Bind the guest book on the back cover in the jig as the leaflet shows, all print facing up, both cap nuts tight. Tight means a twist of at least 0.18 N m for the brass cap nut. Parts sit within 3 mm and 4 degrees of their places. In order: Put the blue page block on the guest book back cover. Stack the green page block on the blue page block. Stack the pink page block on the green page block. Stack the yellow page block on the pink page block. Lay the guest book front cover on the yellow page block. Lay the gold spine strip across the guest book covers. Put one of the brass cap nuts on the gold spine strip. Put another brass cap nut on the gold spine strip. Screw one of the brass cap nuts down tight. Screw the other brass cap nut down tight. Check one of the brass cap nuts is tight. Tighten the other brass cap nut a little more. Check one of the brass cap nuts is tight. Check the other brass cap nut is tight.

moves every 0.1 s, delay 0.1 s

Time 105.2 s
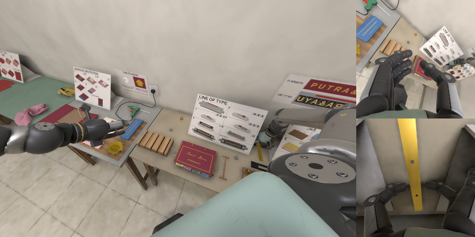C547 R642689365498600501405498530033t500474629i523603629m500525630r477602629e626565310 L448598334544560567583444495016t500518644i523484647m500484647r477484646e365548231 E474546

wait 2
Rt500504500m500497500
Rt500508500m500493500
Rt500511500m500490500
Rt500510500m500489500
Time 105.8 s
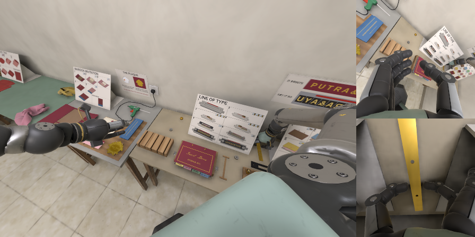C547 R642689365498600501405498530025t500478628i523603629m500521630r477602629e626565310 L448598335544560567583444495016t500518644i523484647m500484647r477484646e365548231 E474546

Rt500499500i500499501m500499499
Rt500500499i500496504m500495497r500496503
Rt500503497i500494505m500491495r500494505
Rt500506497i500494505m500489495r500494505
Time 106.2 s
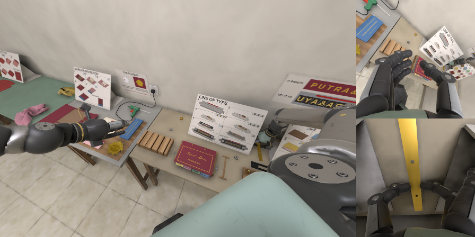C547 R642689365498600501405498530017t500481628i523602630m500515629r477601630e626565310 L448598335544560567583444495016t500518644i523484647m500484647r477484646e365548231 E474546

Rt500507497i500494505r500494505
Rt500508497i500494505m500489495r500494505
Ri500494505r500494505
Rt500508496i500494505r500494505
Ri500494505m500488494r500494505
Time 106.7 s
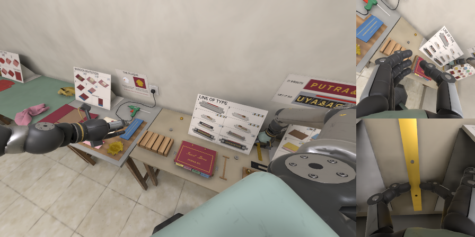C547 R641689365497600501405496530016t500482629i523599633m500515630r477598633e626565310 L448598335544560567583444495016t500518644i523484647m500484647r477484646e365548231 E474546

Ri500492506
Ri500491506r500492506
R501497499500501499500
R503493498499502498500i500494505r500492506
